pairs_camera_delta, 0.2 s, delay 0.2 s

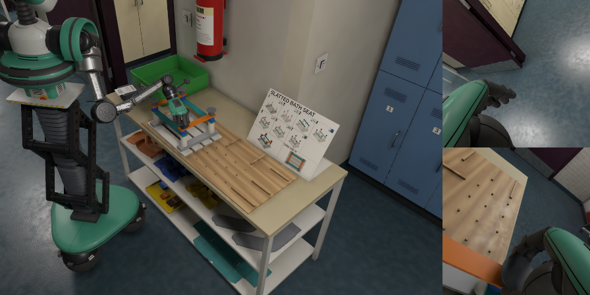R -189 -114 1748, 0 76 65, 56 54 -63, 29, tips 16 23 124, 23 68 125, 6 66 124, -10 42 56, -22 42 51. L -1110 -505 1943, -1 77 64, -14 63 -76, 96, tips 15 12 123, 21 -106 124, 4 -106 125, -13 -107 122, -28 -104 102. Base. Camera 1220, 2 -76 -65

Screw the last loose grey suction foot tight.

R: position x=+0 y=+2 z=-4 rotation rx=-0.4 ry=+2.7 rz=+2.8 grip=+5 thumb thumb_x=+0 thumb_y=-2 thumb_z=+0 index index_x=+0 index_y=+4 index_z=+0 middle middle_x=+0 middle_y=+4 middle_z=+0 ring ring_x=+0 ring_y=-1 ring_z=+0 little little_x=+0 little_y=+0 little_z=+0 | L: position x=+0 y=+0 z=-1 rotation rx=+0.1 ry=+0.0 rz=+0.0 | base forward=+0 left=+0 turn_left=-0.1
